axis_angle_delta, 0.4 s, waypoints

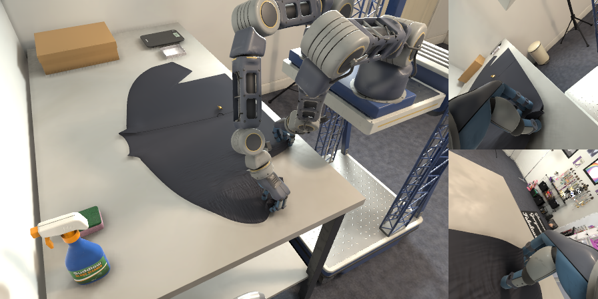R 609 232 13, 0 0 -100, -38 93 0, 28, tips 12 0 105, 18 39 104, 4 42 106, -10 40 103. L 418 1 14, -12 -5 -99, -8 100 -4, 24, tips 12 -11 105, 18 -43 106, 4 -51 105, -10 -46 102. Camera 995 674 743, -33 -66 -67, -89 45 -1

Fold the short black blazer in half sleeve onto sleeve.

right position: 0.1 -0.1 0.1; rotation: 0.44 -0.06 -0.90 0.8; gripper: 0.0; thumb: 0.3 4.1 -0.6; index: -0.3 -2.0 -1.2; middle: 0.1 -1.1 -0.7; ring: 0.0 -0.1 0.0
left position: 0.0 0.0 -0.1; rotation: 0.56 0.79 0.25 0.5; gripper: 1.6; thumb: 0.1 -0.3 0.0; index: 0.0 0.5 -0.2; middle: 0.0 0.6 0.0; ring: 0.0 0.0 0.0
